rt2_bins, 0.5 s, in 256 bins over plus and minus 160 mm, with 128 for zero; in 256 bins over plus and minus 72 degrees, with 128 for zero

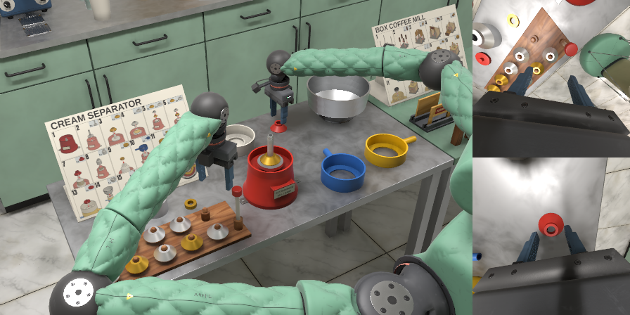R 992 -108 51, 0 0 -100, 100 5 0, 50. L 616 321 207, 0 -1 -100, -85 -53 0, 70. Base. Camera -320 736 1046, 71 -36 -60, -48 -88 -3

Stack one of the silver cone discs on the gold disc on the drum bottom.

0 128 128 128 128 128 128 138 127 132 42 128 128 123 93 128 128 128
